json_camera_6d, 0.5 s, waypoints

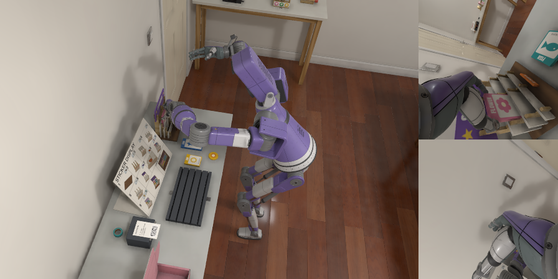R -54 -426 1879, -70 47 -53, -70 -33 63, 96, tips 15 -12 123, 21 106 124, 4 106 125, -13 107 122. L -256 -150 2120, -61 44 66, -15 75 -65, 44, tips 14 -8 124, 15 -88 126, 6 -45 62, -10 -43 56. Base. Camera 1675, 5 -65 -76
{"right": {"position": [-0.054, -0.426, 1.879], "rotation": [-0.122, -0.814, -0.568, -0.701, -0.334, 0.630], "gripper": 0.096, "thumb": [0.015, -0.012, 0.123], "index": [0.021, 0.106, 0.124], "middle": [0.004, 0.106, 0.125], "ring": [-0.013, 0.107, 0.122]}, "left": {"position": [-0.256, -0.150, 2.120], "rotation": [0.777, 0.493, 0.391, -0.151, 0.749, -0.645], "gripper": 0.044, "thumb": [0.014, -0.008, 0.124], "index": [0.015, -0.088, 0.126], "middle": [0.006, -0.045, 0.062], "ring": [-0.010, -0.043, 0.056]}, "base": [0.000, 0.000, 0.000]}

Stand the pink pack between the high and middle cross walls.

{"right": {"position": [-0.054, -0.426, 1.878], "rotation": [-0.121, -0.814, -0.568, -0.702, -0.334, 0.629], "gripper": 0.096, "thumb": [0.015, -0.012, 0.123], "index": [0.021, 0.106, 0.124], "middle": [0.004, 0.106, 0.125], "ring": [-0.013, 0.107, 0.122]}, "left": {"position": [-0.251, -0.134, 2.138], "rotation": [0.795, 0.482, 0.369, -0.151, 0.746, -0.648], "gripper": 0.029, "thumb": [0.014, -0.021, 0.124], "index": [0.016, -0.075, 0.125], "middle": [0.006, -0.045, 0.062], "ring": [-0.010, -0.043, 0.057]}, "base": [0.000, 0.000, 0.000]}
